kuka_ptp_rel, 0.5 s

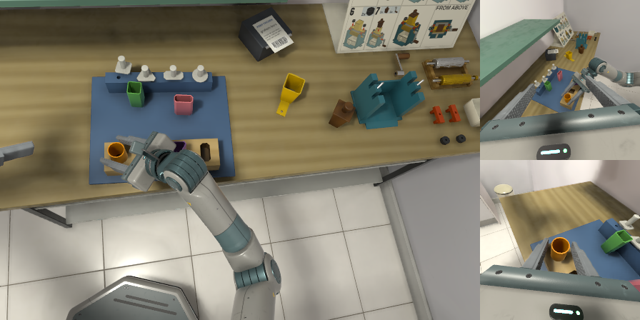R joints 39 9 -41 111 -127 80 -12, 570 134 918, 20 75 -63, 97 -25 0, 57. L joints 58 63 -13 142 -91 79 33, 492 230 1219, 64 -57 -51, -65 -76 4, 128. Torso joints 689. Base. Camera 318 -108 1773, 34 -7 -94, 22 -96 16

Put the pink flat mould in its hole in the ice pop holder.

R: PTP_REL {A1 8.26, A2 -0.99, A3 3.91, A4 0.88, A5 7.35, A6 7.35, A7 3.04}
L: PTP_REL {A1 0.08, A2 -0.02, A3 -0.03, A4 -0.03, A5 0.03, A6 0.04, A7 0.01}
